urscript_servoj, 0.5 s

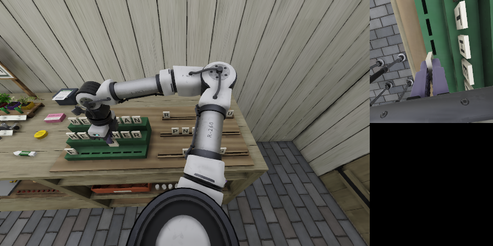R joints 23 109 -88 119 -72 72 4, 568 301 154, -1 19 -98, 100 1 -1, 6. Torso joints 626. Base. Camera 249 -3 597, 67 -2 -74, -3 -100 0
servoj([0.4059, 1.9092, -1.5304, 2.0695, -1.2580, 1.2518, 0.0738])
rq_move(241)
set_torso([0.626])
set_base([0.000, 0.000, 0.0000])

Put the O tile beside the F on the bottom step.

servoj([0.0312, 1.8735, -1.6480, 1.7635, -1.3053, 1.2441, 0.1279])
rq_move(255)
